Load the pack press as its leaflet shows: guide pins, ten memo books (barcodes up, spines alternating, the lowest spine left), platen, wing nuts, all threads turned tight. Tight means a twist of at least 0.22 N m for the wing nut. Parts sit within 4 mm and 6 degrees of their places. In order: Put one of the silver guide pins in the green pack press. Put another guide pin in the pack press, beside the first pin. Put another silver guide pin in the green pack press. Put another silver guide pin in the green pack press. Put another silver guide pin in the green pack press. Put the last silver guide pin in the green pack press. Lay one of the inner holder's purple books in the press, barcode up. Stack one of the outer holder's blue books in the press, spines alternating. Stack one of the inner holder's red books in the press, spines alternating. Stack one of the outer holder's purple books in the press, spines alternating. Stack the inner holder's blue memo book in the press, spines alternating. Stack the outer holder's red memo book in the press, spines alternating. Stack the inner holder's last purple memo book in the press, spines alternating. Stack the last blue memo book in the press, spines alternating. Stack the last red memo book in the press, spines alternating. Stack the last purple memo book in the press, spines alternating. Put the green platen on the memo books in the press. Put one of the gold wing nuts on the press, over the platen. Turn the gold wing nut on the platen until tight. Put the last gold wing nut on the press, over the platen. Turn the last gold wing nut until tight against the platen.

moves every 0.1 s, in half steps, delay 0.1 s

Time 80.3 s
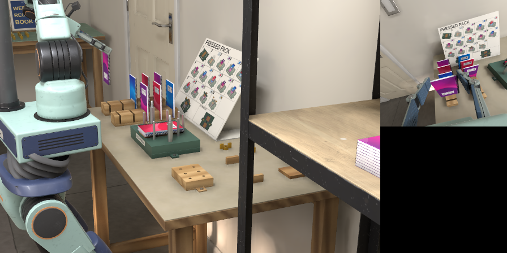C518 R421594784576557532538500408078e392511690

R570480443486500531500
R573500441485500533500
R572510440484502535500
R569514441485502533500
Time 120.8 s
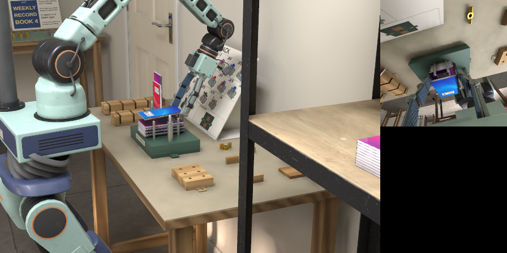C518 R492632708454587482539501408078e468520677

R501522498501500498500
R501512498
hold
hold
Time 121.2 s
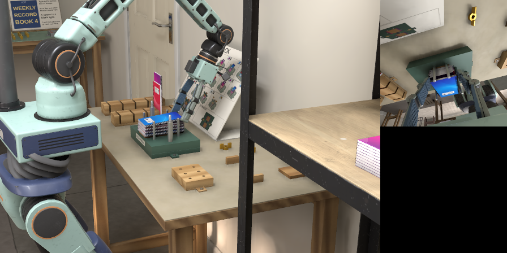C518 R492635708455587482539501408078e468521677

hold
R500500500500500500517
hold
hold
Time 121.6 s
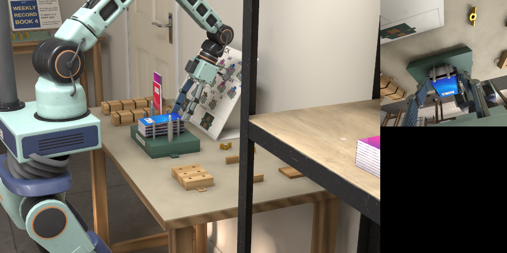C518 R492635708455587482539501408089e468521677

hold
hold
hold
R503482502
R509450505
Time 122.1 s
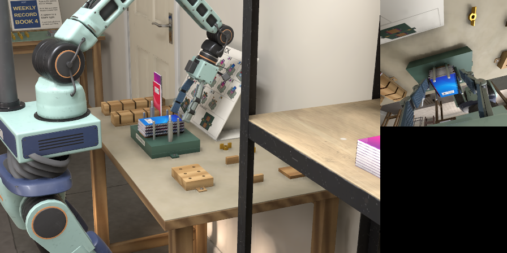C518 R492634708455587482539501408095e468520677

R509420512503500495500
R504404521506500490500
R494406531507500483500
R488412541510500475500
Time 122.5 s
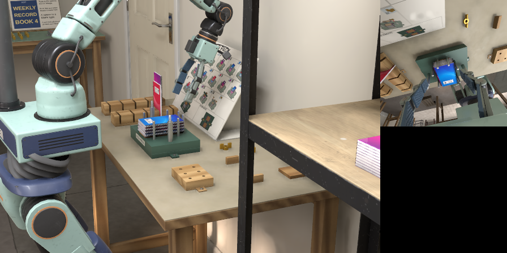C518 R493617711460590485539502408095e463514673

R479422548511500469500
R475438550512500468500
R474448552515500467500
R474456549515500467500
